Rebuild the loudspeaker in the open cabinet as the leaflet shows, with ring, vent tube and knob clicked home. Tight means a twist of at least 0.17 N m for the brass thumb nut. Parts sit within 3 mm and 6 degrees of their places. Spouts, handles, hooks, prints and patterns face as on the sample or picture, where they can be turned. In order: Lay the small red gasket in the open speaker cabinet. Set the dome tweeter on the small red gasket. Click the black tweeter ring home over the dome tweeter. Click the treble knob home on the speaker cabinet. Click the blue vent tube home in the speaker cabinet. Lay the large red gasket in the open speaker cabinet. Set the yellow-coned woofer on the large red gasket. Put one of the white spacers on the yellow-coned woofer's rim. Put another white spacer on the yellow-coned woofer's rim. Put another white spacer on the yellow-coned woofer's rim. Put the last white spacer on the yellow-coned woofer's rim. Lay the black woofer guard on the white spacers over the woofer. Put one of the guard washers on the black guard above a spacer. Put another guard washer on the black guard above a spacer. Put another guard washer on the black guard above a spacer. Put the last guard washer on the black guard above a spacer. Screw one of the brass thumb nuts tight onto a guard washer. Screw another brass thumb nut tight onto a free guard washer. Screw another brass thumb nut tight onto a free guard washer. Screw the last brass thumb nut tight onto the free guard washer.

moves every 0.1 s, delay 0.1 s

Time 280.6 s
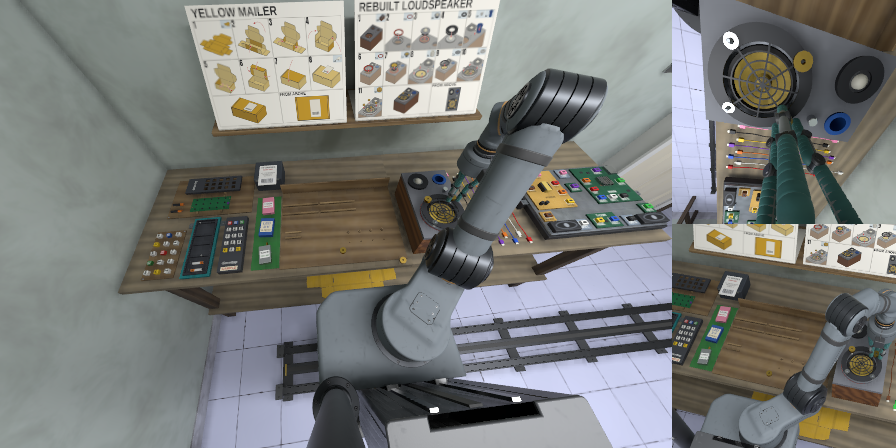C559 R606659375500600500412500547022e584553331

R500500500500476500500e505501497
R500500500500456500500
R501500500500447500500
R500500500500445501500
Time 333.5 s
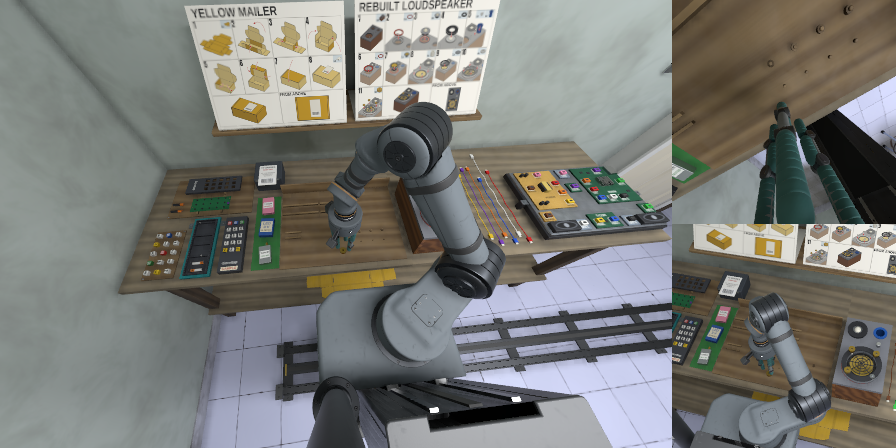C559 R508686340501600500596499527033e532562322

hold
R500500500
hold
hold
hold
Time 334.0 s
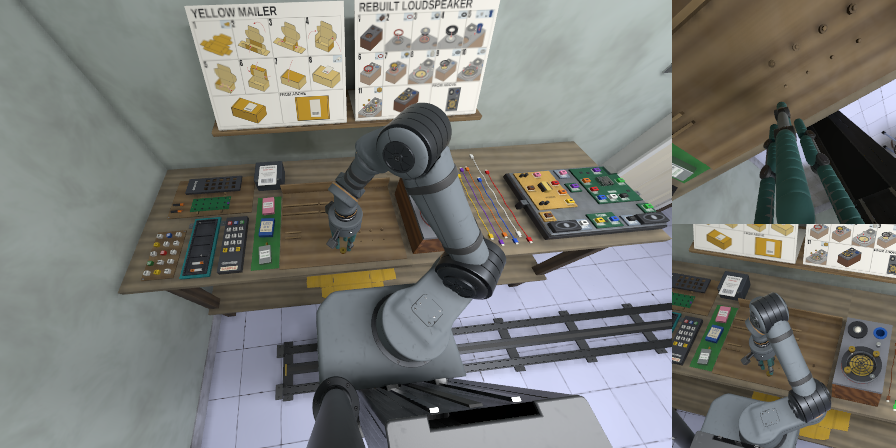C559 R508686340500600500596500528033e532562322

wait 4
R500504499
R499509499
R499513499
R499515499
R499515499
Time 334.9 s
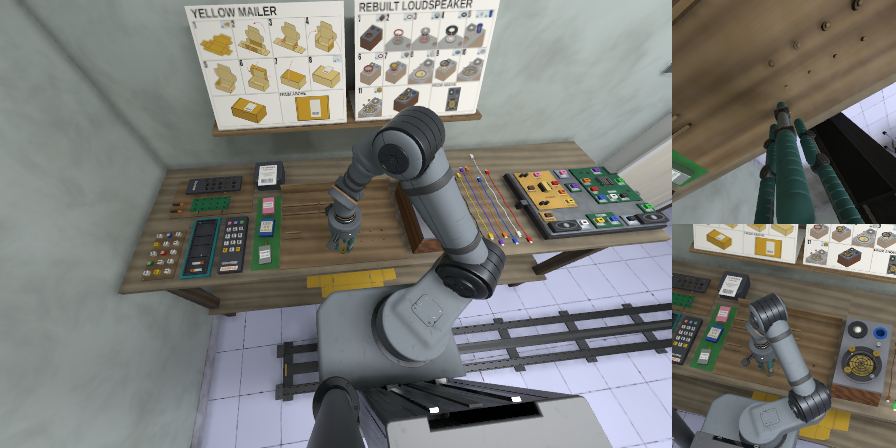C559 R508690340501600499596500528033e529565324

R499513499
R500510499
R500508500
R500504500
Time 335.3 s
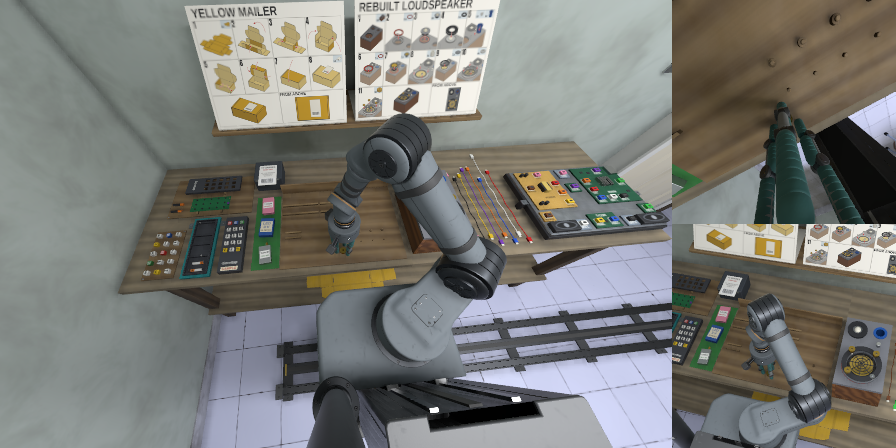C559 R508695340501600499596500528033e527568325

hold
R500500500
R500500500500500500481
hold
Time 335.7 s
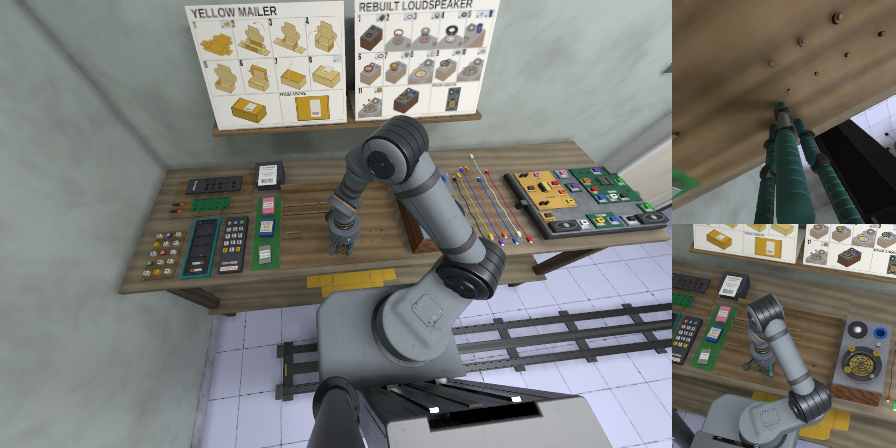C559 R508696340500600500596500528031e527569325

R500500500
hold
hold
hold
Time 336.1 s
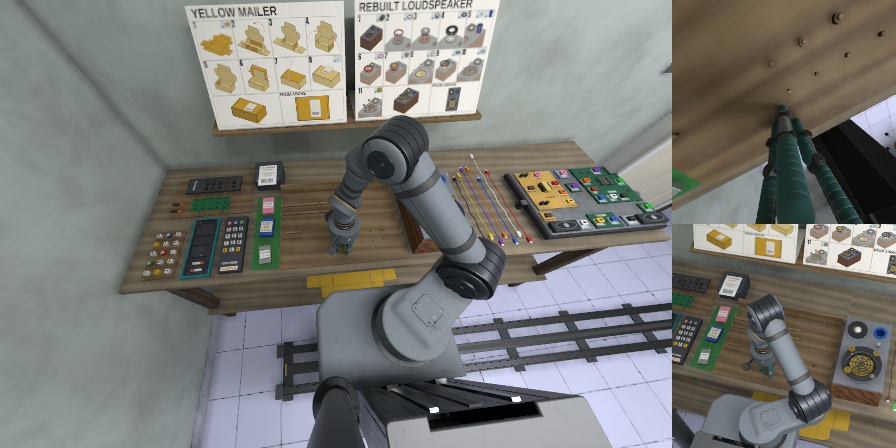C559 R508696340500600500596500528023e527569325

hold
hold
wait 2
R500493500
R501485500500499500500
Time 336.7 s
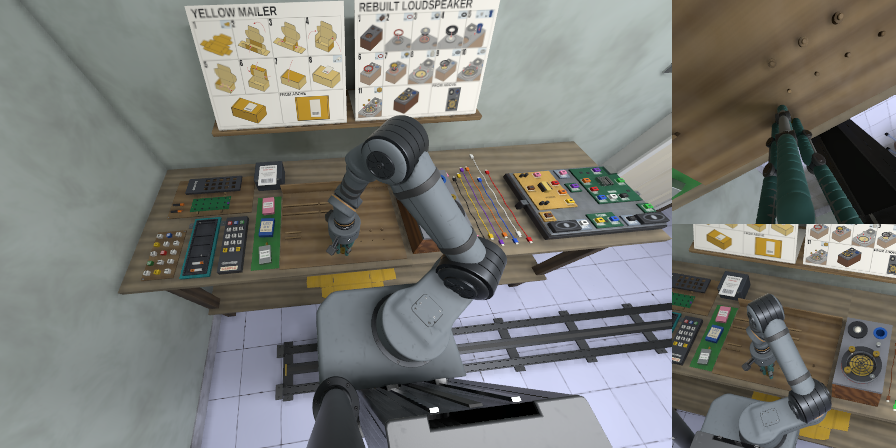C559 R508695340500600500596500528023e527568325

R509476501500496500500
R518469502500491500500
R530465504500485500500
R539465505500480500500
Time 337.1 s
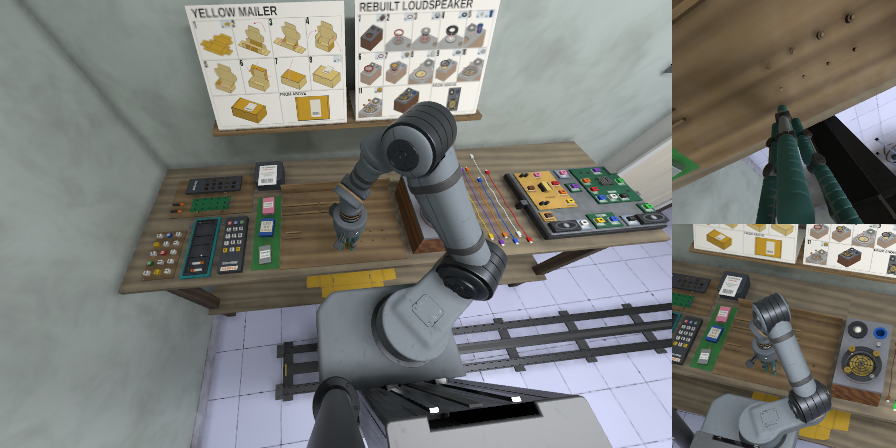C559 R515683340500600500592500540023e538558320

R545467506499477499500
R546470505499476499500
R548472506500475499500
R548473506500475499500
